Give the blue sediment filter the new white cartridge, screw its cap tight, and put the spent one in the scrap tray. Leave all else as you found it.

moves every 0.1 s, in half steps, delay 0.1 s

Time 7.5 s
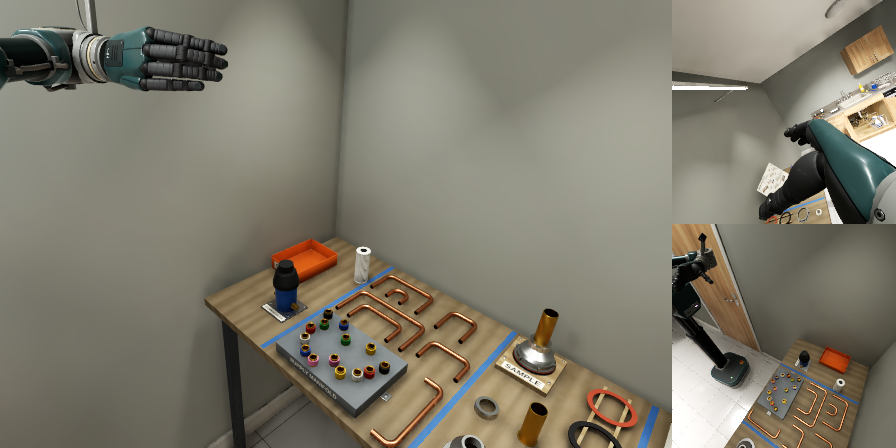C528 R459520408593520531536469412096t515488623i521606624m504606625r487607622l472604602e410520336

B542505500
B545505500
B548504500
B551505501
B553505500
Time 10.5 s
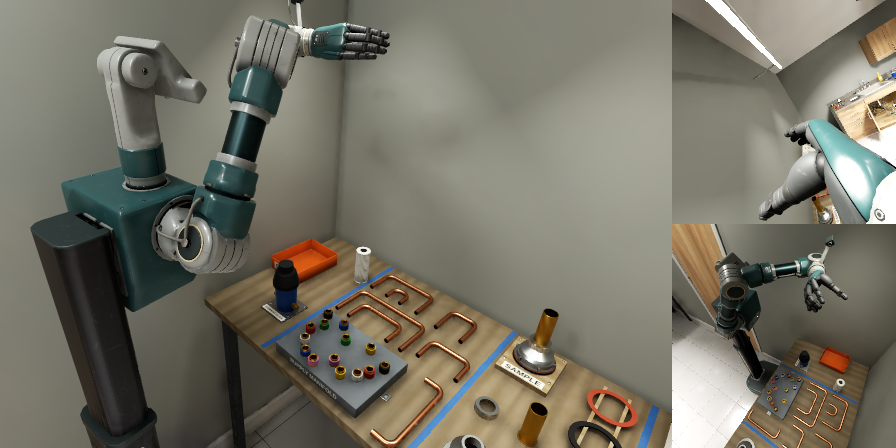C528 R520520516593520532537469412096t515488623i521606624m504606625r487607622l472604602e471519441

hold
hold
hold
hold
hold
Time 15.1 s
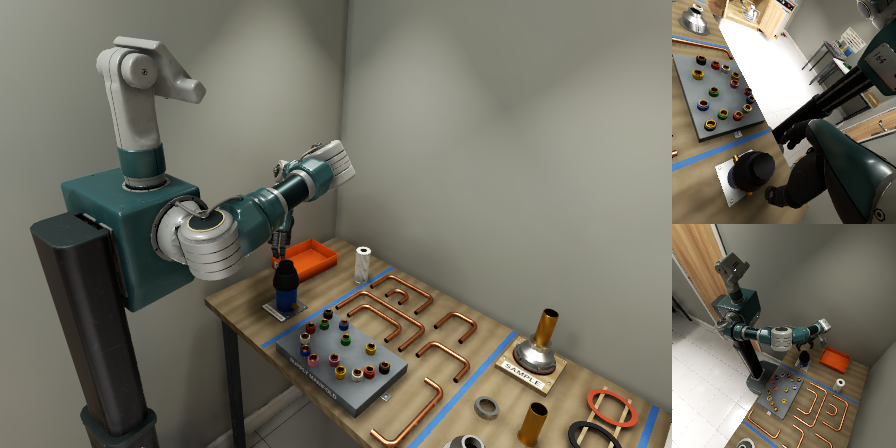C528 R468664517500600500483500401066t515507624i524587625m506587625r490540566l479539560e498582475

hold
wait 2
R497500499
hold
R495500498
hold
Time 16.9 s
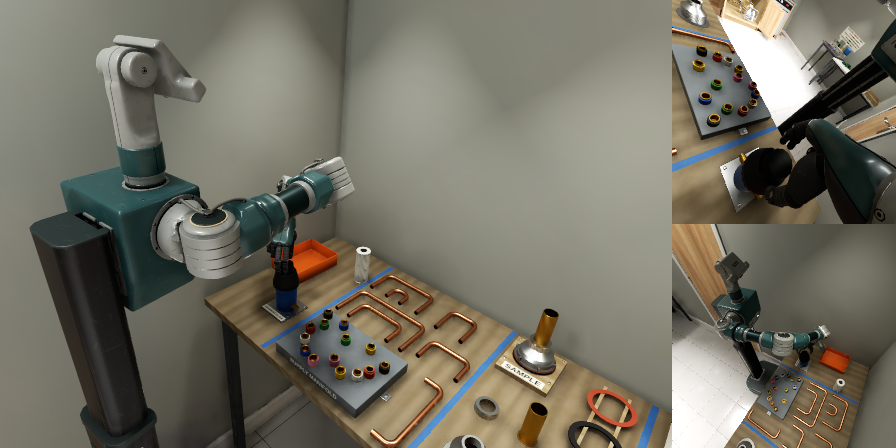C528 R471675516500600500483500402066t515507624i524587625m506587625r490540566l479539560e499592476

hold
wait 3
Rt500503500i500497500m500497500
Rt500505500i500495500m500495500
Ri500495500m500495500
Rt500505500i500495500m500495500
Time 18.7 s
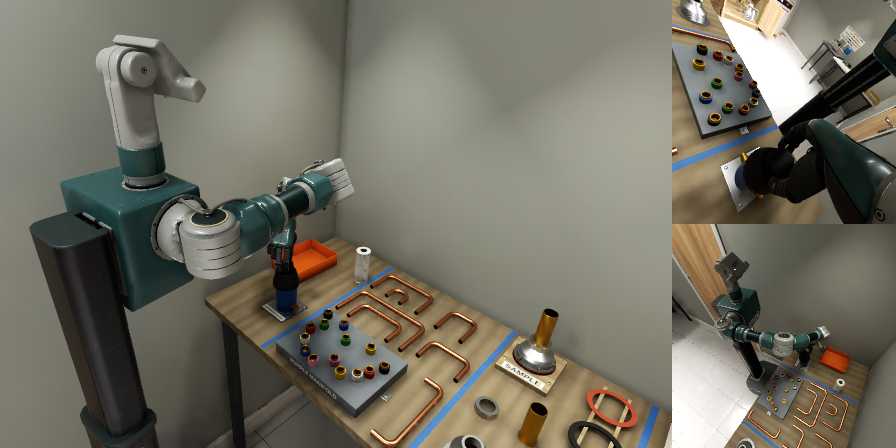C528 R470676516500600500483500402039t515521624i524575625m506575625r490540565l479539559e499592476

Rt505545481i497475493m499476491
Rr500500497l501501497
Rt505544481i497475493m499476491r500500497
Rl500500498
Rr500500497l500500498
hold
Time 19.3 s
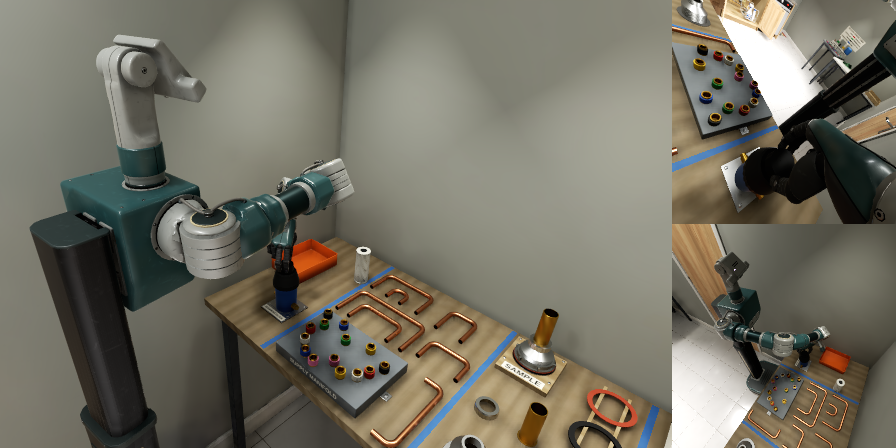C528 R471676516500600500483500401037t514522624i523574625m505574625r490540560l479540555e499592476

Rr500500497l500501498
R497498499500494500500
R497498499500484500500r500501498l500501498
R497496499500472500500
R497496499500462500500
R499494498500454500500i499474492r499501499l500501499
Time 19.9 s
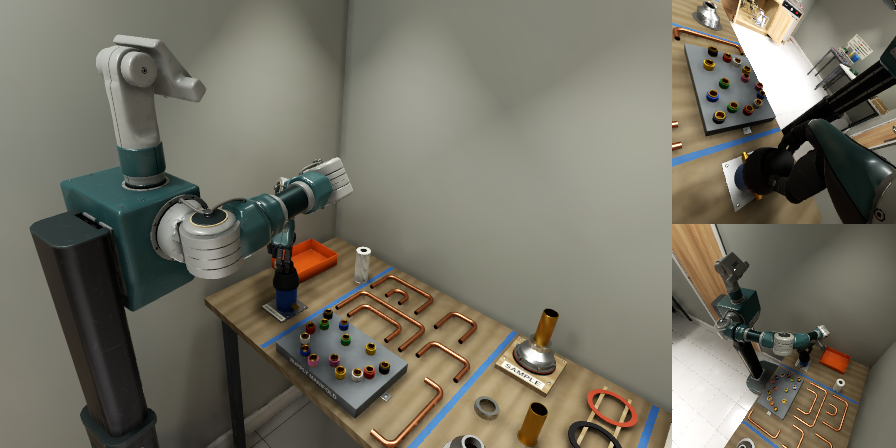C528 R470676516500600500496500400037t518522624i522575625m504573625r491541557l478541552e497591477

R500492500499448498500t499543480
R502492499499432498500
R502492499499408498500t494543481r500501499e488488507
R502492499500392500500e497482499
R502492499500386500500t494543480m503479491r500501499
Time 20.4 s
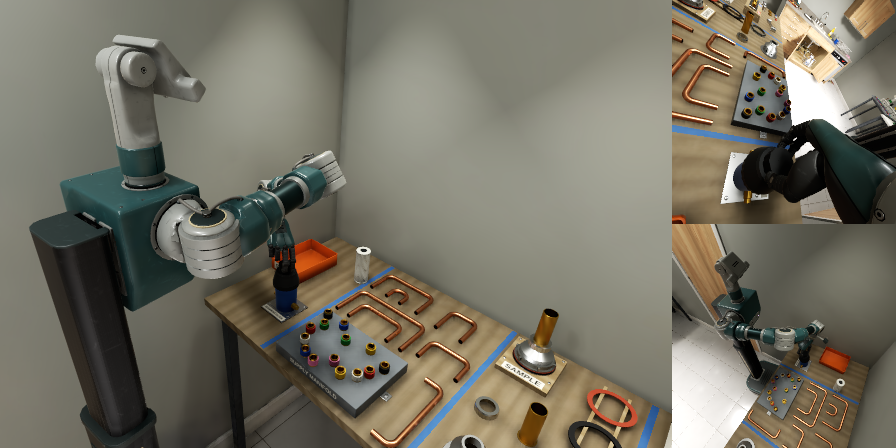C528 R470675517500600500554500416036t520523624i525574625m503572625r490542556l478542551e494588478

R500492496499386498500
R499494494499386498500i496476493e521478484
R499494494498388501500e544500471
R498496492498388501500e566518455
R497496490498388501500e579532441
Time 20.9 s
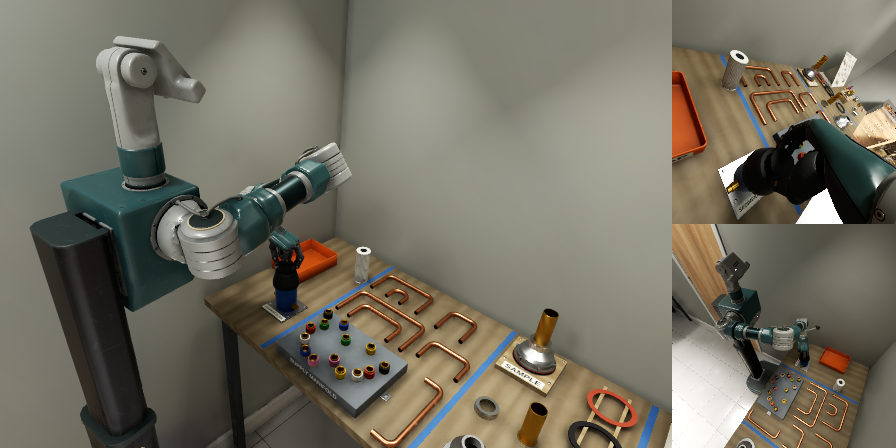C528 R469675517500600500600500500037t513522624i526572625m506574625r490543556l478542551e502585473

R497498490499386503500e585534426
R498498492499388503500e577508424
R499498489499388503500t504544481r500501500e563480424
R500498491499390503500e554462425
R499498489500392504500e552470419
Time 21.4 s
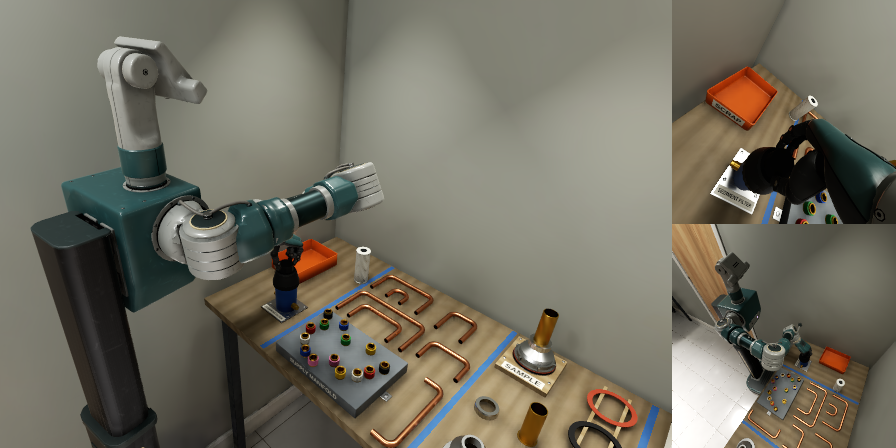C528 R469674517501600500554499584037t513522624i526573625m506574625r490543556l478542551e519584455

R497498490500402504500e548500421
R498496492500420504500e539516433
R497496495499446503500t506543481m499475490e524514457
R497496495499474503500
hold
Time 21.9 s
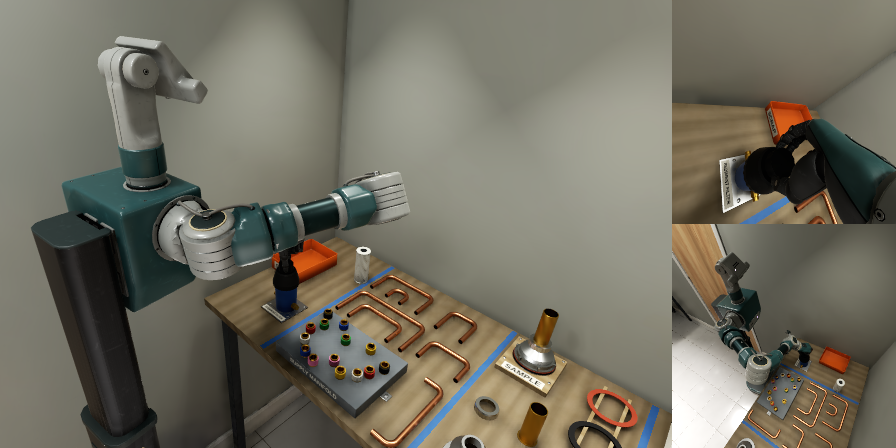C528 R470674516501600501487499599037t513523624i526573625m506575626r490543556l478542551e527586442

hold
R495498496t505535487i496480495m500479493
Rt502514497i498492499m501492498
R497498495496504502500t500499500i500501500m501500500
R497500495496510502500t500499500m501501500
R495502496497528499500t500498500i500501500m500501500
R496504497497548499500t500498500i500501500m500501500
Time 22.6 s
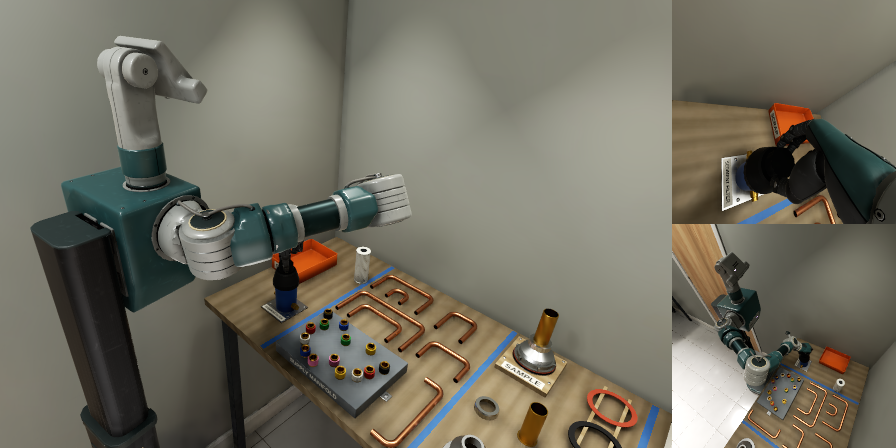C528 R470674516500600501490499599042t513521624i526577626m505579626r490543556l478542551e527587442

R497506499497576499500t500494500i499503500m500503500r500499501l500500501
R500506500497598499500t501489500i498509499m500508499r500498503l501498503
R498504501499610498500i498510499m501509498r500497505l501497504
R496502502500612496500t502495500i498507499m501505499r500498506l500499504
R496502502500612496500i499500500m501499500l500500503
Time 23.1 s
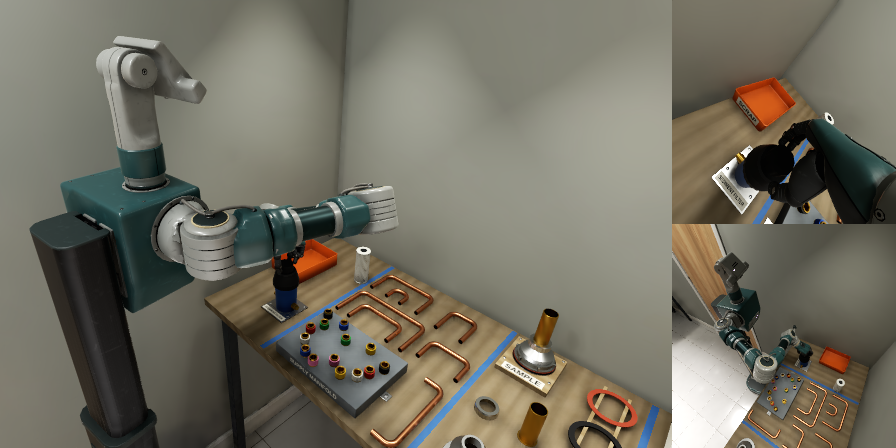C528 R470674516499600500561500579061t514511624i524586625m506588625r490541560l479540554e519598456

R496500502499612498500i500495500m500495500l500500503e441536567
R498500501499612498500m500495500r500500502e441516562
R498500501499612498500r500500502e438492561
R498500501501612497500r500500502l500500502e437464560
R498498501501612497500r500500502e445462549
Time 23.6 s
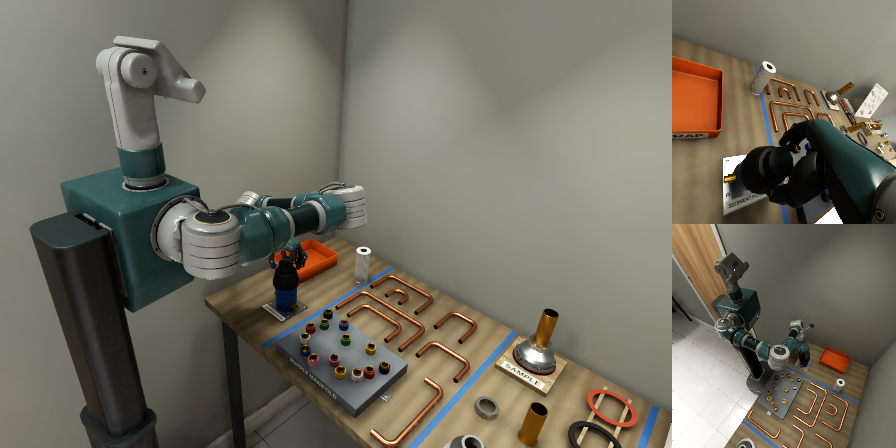C528 R470675516499600500600501493057t515511624i524583625m506583625r490540564l478539558e504600471

R496498502499612498500e458476532
R496498502500610500500e470488521
R496498502500610500500
R498498501500610500500
R497498499500610500500
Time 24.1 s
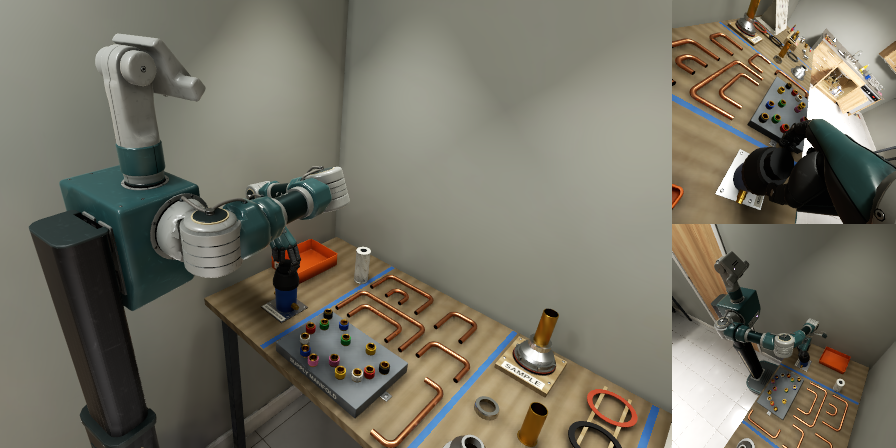C528 R470675517500600500549500413057t515511624i524582625m506583625r490540566l478540559e498599476

R497498499500610500500
R497498499500610500500
R497500499500610500500
R497500499499608498500
R496500497499608498500
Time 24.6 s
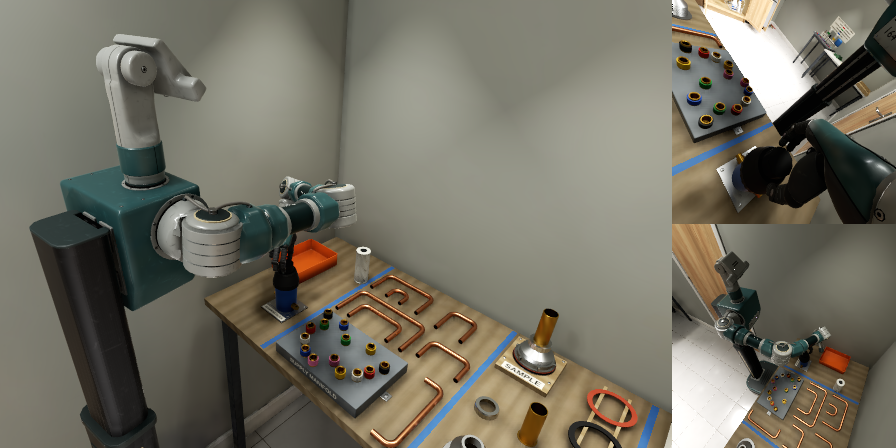C528 R470675516500600500455500411057t515511624i524582625m506583625r490540566l478540559e508605468

R496500497500610500500e564504433
R498500496502610499500
R499498498502610499500
R496498497500610500500
R496500497500610500500
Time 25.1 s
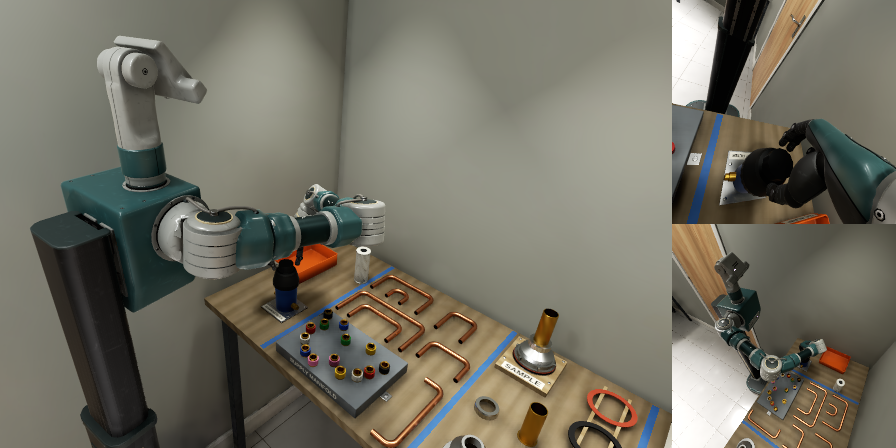C528 R470675516500600500401500487057t515511624i524582625m506583625r490540566l478540559e523604449

R496502497500606500500
R496500497502588499500
R496500497502564499500
R496500500502536499500
hold
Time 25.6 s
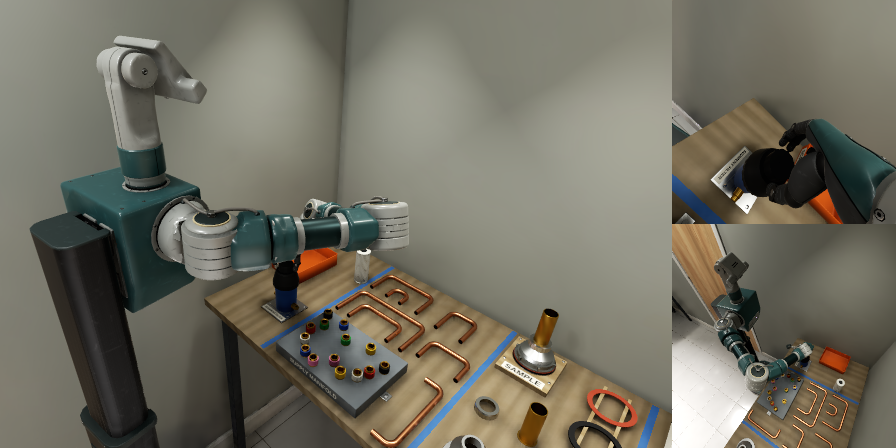C528 R470675516500600500419500559057t515511624i524582625m506583625r490540566l478540559e529596439

hold
hold
R496498497
R496498497
Rt500505500i500495500m500495500
hold
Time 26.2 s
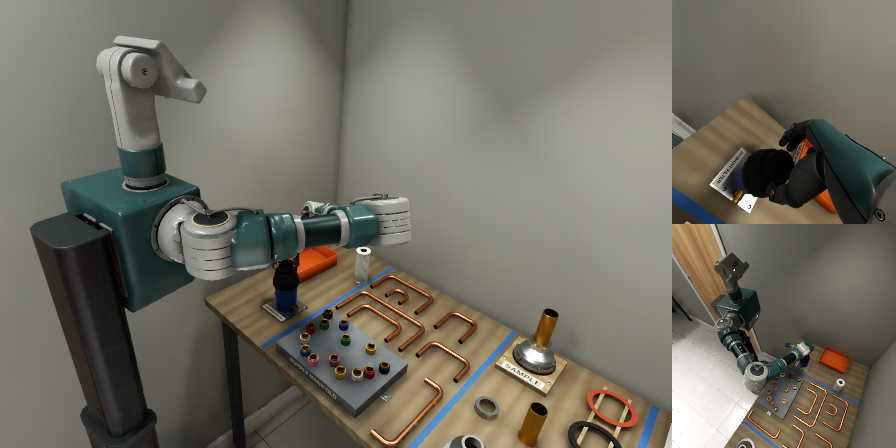C528 R470675516500600500421500561055t515512624i524582625m506582625r490540566l478540559e529596439

R497500499500498500500t500505500i500495500
Rt500504500i500495500m500495500
Rt500504500i500495500m500495500
Rt500504500
R496498500500488500500t500499500i500496500m500495500
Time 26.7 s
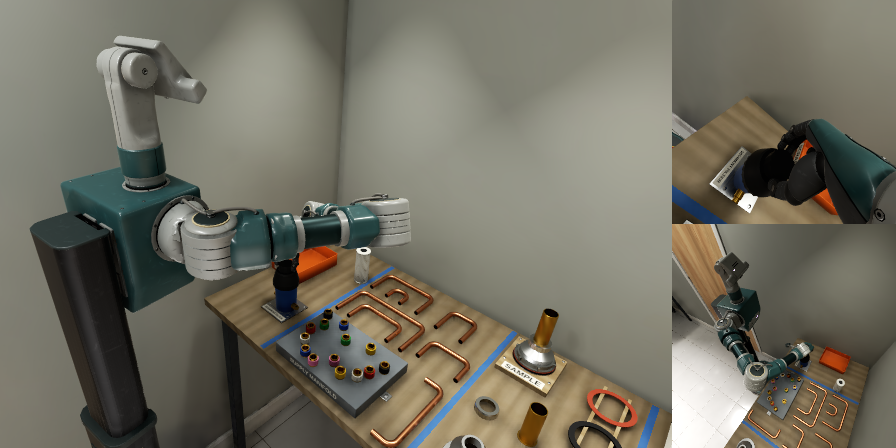C528 R470675516500600500420500560042t515517624i524574625m506574625r490540566l478540559e529596438

R496496500500466500500i500496500m501500500
R496496500500438500500m500501500
R496496500500412500500t500505500i499499500m500498500
R496496500500396500500t501517498i499494499m500492498r500500498l501500498
R496494500501390502500t502527494i498488497m500487496r500500497
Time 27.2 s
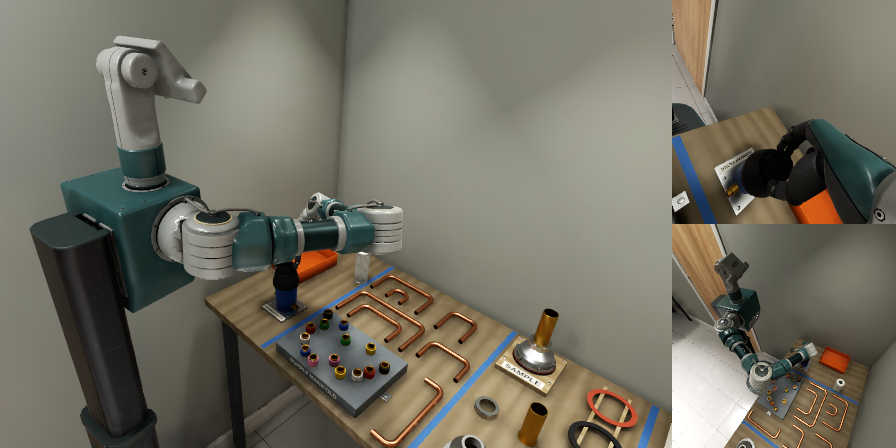C528 R470675516500600500400500506040t516517624i524572625m506572625r490540566l478540559e525604447

R496494500503388501500t501529492i498486496m500487495l501500497
R496492500502388499500t500529492i498484496m499485495r500500497
R496492500502388499500r500500497l501500498
R496492502501388497500t499528492r500500497l501500498
R496492502501388497500r500500497l500500498e435480565
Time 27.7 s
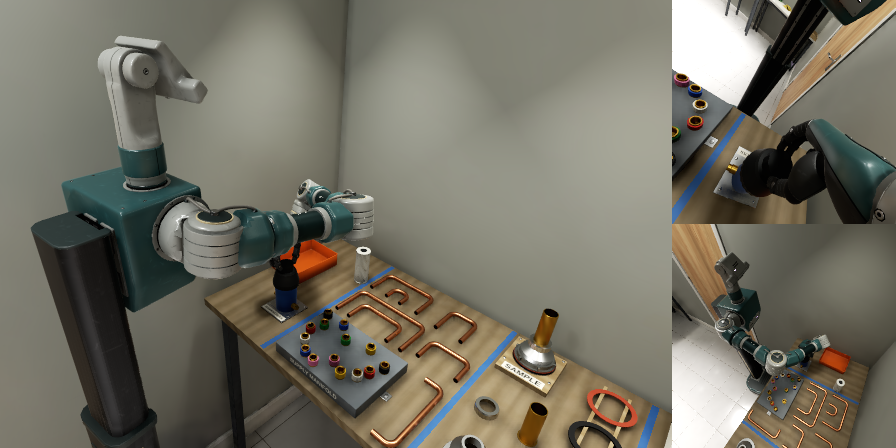C528 R470675516499600500439500421038t518519624i524572625m505572625r490540561l479540555e510605466

R496492502501388497500e441474555
R496492502502390499500t498528492r500501497l500500498e452474542
R496494502502390499500e461474533
R498494501502388499500
R497494499501388497500t497528492r499501499l500501498
